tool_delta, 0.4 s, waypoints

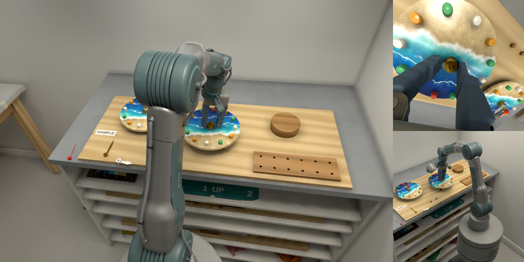R -1 705 745, -16 99 -2, -99 -16 -6, 36. Base. Camera 789, -4 71 71, 100 5 0

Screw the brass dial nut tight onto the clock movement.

R513494498500518394500
